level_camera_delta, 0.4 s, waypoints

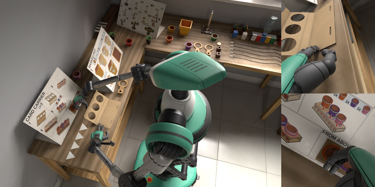R -409 1335 776, 9 97 -22, -96 14 24, 52, tips 14 11 124, 24 78 125, 6 78 125, -10 40 66, -21 39 60. L -265 1410 569, -2 100 4, 6 4 -100, 47, tips 52 -87 76, 24 -142 98, 2 -156 99, -10 -38 59, -21 -38 55. Base. Camera 2153, 0 83 56, 100 0 0

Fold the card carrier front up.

R498501500500500500495t501505500i500500500m500500500r500500500l500500500 L501515493490499498486i496507508m511512513r500500500l501501500 B500500500
